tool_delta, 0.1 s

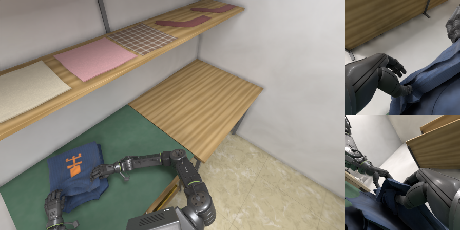R -402 902 319, -81 42 -41, -37 -91 -19, 5, tips 13 31 103, 17 49 105, 4 48 105, -10 45 102, -24 45 92. L -537 898 242, -31 53 79, 20 85 -49, 30, tips 13 -18 104, 18 -61 105, 3 -61 105, -11 -60 102, -24 -62 92. Base. Camera 1766, 2 75 66, 100 -2 0

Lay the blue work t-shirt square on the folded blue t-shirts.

R500500500500500500495t501511496i500491497m500497499r500498499l500500500 L500500500500500500501t500501500i499501500m500501500r500499500l501499500 B500500500
